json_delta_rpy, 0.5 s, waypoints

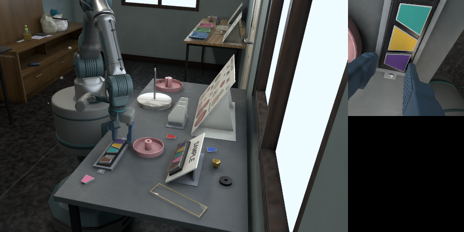R 391 -250 33, -22 16 -96, -93 -32 16, 46. Base. Camera 1051 -1055 648, -40 80 -45, 88 48 5

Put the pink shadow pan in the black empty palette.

{"arm": {"position": {"x": 2.0, "y": -7.2, "z": 26.4}, "rotation": {"roll": -5.2, "pitch": -7.5, "yaw": -7.8}}, "base": {"forward": 0.0, "left": 0.2, "turn_left": 0.0}}
